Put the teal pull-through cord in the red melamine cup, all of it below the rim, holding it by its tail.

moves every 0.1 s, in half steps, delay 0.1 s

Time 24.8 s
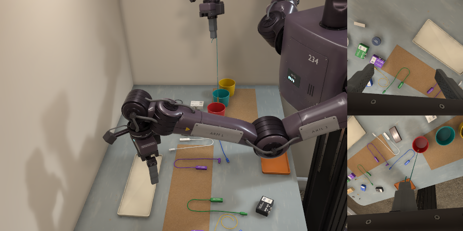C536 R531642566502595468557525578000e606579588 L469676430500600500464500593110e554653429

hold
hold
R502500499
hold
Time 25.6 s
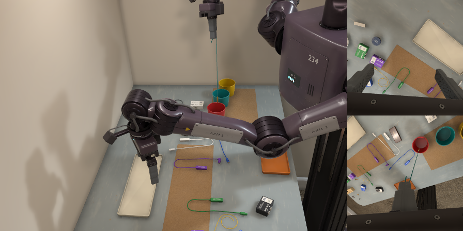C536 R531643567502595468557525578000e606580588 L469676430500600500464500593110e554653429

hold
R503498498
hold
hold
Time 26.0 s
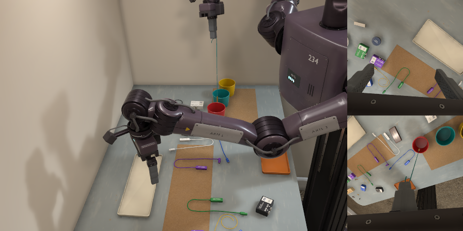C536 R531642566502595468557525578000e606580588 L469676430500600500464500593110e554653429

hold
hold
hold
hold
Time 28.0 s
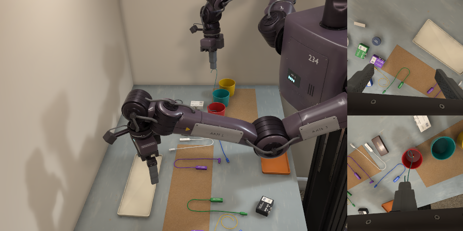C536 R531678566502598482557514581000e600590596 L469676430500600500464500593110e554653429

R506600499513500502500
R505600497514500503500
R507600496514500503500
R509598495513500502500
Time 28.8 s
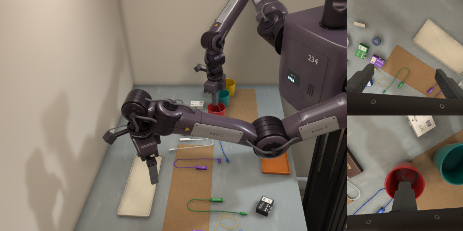C536 R532724565500600500556500583000e571604603 L469676430500600500464500593110e554653429

R505522497
hold
hold
hold
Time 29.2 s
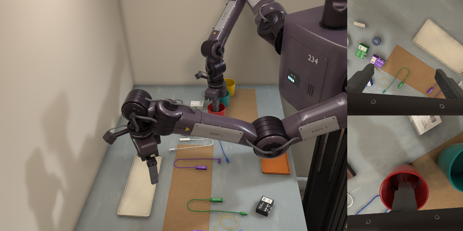C536 R533728565500600500557500582000e569605603 L469676430500600500464500593110e554653429

hold
R502498499500500500514
hold
hold
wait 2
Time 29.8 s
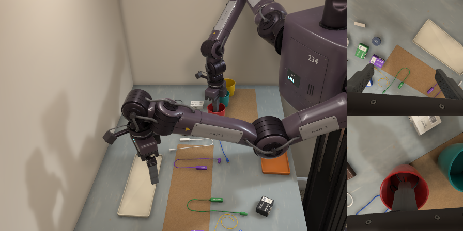C536 R533728565500600500557500582000e569605603 L469676430500600500464500593110e554653429

hold
hold
hold
R502482499
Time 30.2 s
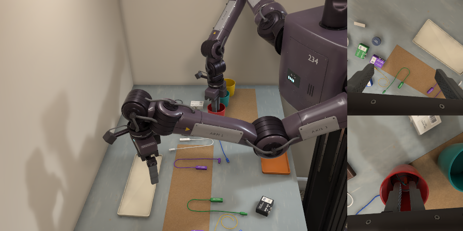C536 R533728565500600500557500583014e569605603 L469676430500600500464500593110e554653429

R502454499
R502426499500500500516
R502408499
R504406500
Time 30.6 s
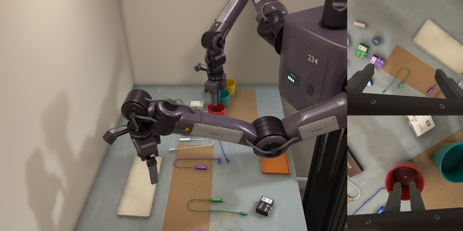C536 R533717565500600500556500583014e575601603 L469676430500600500464500593110e554653429

R502414499
R502438499e535490495
R502472499500500500500
R502494499
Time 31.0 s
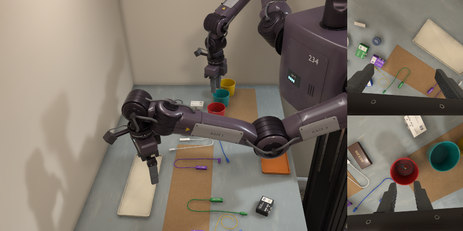C536 R533701565500600500556500583030e586594601 L469676430500600500464500593110e554653429

hold
hold
hold
hold
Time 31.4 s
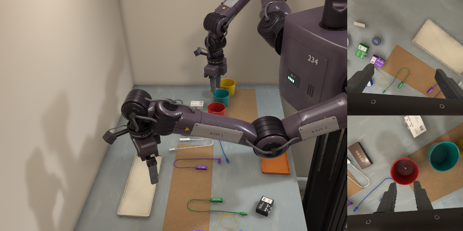C536 R533701565500600500556500583030e587594601 L469676430500600500464500593110e554653429

hold
hold
hold
hold
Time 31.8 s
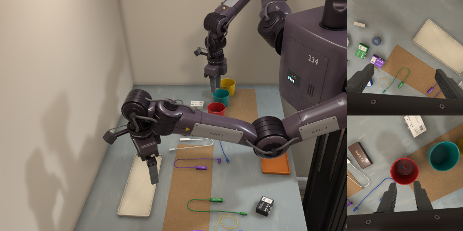C536 R533701565500600500556500583030e587594601 L469676430500600500464500593110e554653429

hold
hold
hold
hold
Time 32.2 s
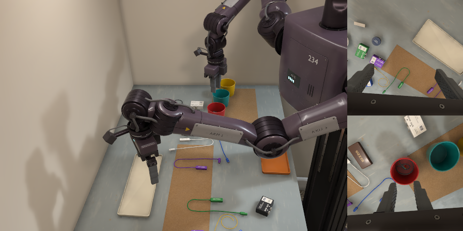C536 R533701565500600500556500583030e587594601 L469676430500600500464500593110e554653429

done
